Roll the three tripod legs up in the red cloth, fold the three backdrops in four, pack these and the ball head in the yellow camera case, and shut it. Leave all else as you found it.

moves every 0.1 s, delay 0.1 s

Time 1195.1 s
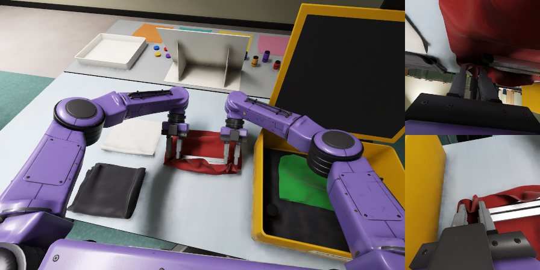C554 R530653325491564424401500512034e578590300 L476653331491564424599500488034e434580314 E506554

R505500502 L495500503
hold
hold
hold
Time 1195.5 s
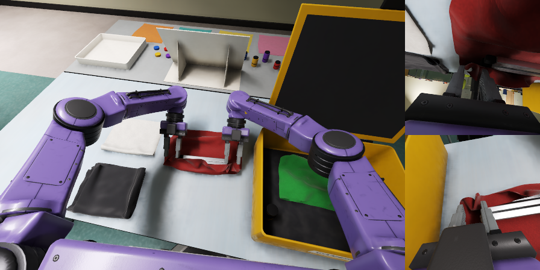C554 R532653325491564424401500512034e578590300 L475653332491564424599500488034e434580314 E506554

hold
hold
hold
R501498502501500500500 L500498502501500499500
R501496505503500500503 L501495505503500499503
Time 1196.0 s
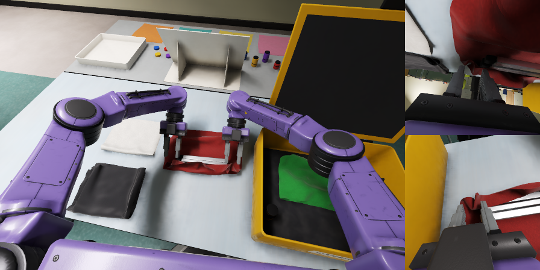C554 R532653325491564424401500512034e578590300 L474653332491564424599500488034e434580314 E506554

R502491511506500499500e504496500 L501491511506500499500
R502487516509500499500 L502488516509500499500
R503485521512500498500 L502486521512500498500
R503486525515500498500 L504486525515500498500
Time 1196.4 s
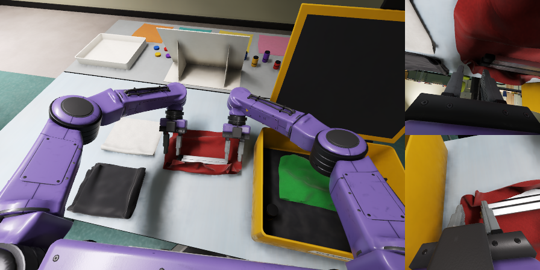C554 R532650328491568427401500512037e579589300 L475651335492568427599500488037e433578314 E506554

R503488528518499498500 L504488527517500498500
R503490530519499498503 L505490529519500498503
R503491530520499498500 L505491529520499498500e490490499
R503492530520499498500 L506492529520499498500
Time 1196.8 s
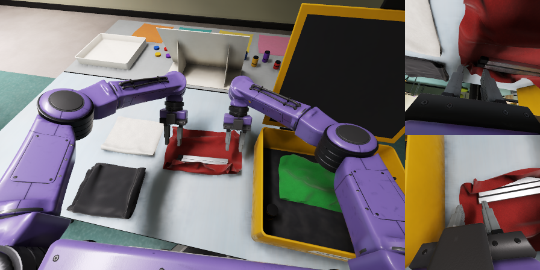C554 R533646337493580441401500511040e581585300 L476646343493580441599500488040e431573314 E506554

R503492530520499498500 L505492529521499498500
R503493530520499498500e509495498 L506493528521500497500
R503494530520499498500e508499498 L506493529521500497500
R502495530521499498500e509498498 L507494529520500497500
